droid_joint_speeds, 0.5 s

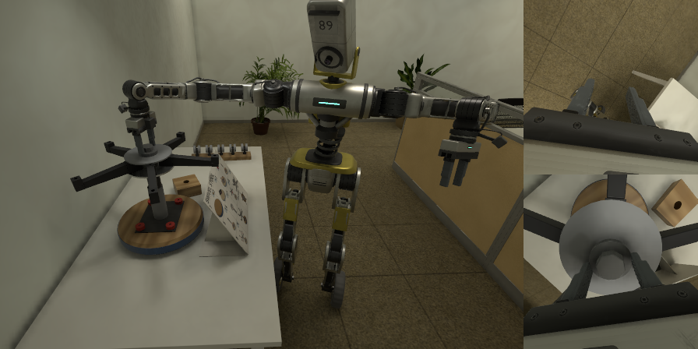R joints 68 85 -54 67 82 -102 -112, 352 -631 389, 0 -1 -100, -100 -5 1, 62. L joints 106 102 -90 132 89 -89 -108, 320 389 405, 29 0 -96, 63 -75 19, 52. Torso joints 472. Base. Camera 1157 56 839, -83 -24 -51, -29 96 1

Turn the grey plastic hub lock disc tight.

[0.00, 0.00, 0.00, 0.00, 0.00, 0.00, 0.00, 0.54, 0.00, 0.00, 0.00, 0.00, 0.00, 0.00, 0.00, 0.53, 0.000, 0.000, 0.000, 0.000]
